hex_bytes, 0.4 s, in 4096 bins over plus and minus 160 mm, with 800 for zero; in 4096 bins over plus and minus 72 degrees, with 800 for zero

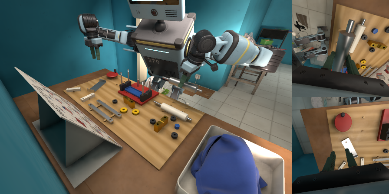R -318 289 890, 0 100 0, 84 0 -54, 32. L 187 312 594, -19 97 17, -66 0 -75, 35. Base. Camera 470, 1 55 83, 100 -2 0

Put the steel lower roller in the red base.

800800800800800800B663C293575F800800800D1A800800800
